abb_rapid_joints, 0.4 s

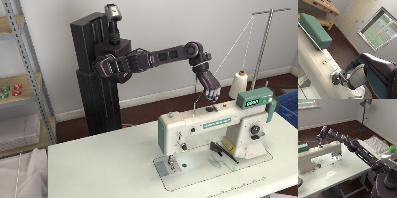R joints 116 21 -102 28 -99 77 -146, 684 -288 309, 4 -2 -100, 87 -49 5, 10, tips 13 22 104, 13 53 105, 6 37 53, -9 36 47, -18 35 43. Torso joints 507. Camera 839 -1115 876, -38 73 -57, 89 45 -2
MoveAbsJ [116.3,21.2,-101.8,28.1,-99.3,77.4,-145.6], vmax, fine, tool0;
g_MoveTo 10.4;
Set_thumb [13.4,22.3,104.2];
Set_index [13.2,53.1,105.2];
Set_middle [5.8,37.4,52.7];
Set_ring [-8.9,35.8,47.4];
Set_little [-18.5,35.3,42.9];
Set_torso [507.3];

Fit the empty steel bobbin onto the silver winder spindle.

MoveAbsJ [114.7,17.7,-101.2,19.8,-98.5,77.4,-149.5], vmax, fine, tool0;
g_MoveTo 0.0;
Set_thumb [13.4,26.8,103.7];
Set_index [13.2,48.2,103.7];
Set_middle [5.7,37.4,53.4];
Set_ring [-9.1,35.8,47.3];
Set_little [-18.3,34.7,43.4];
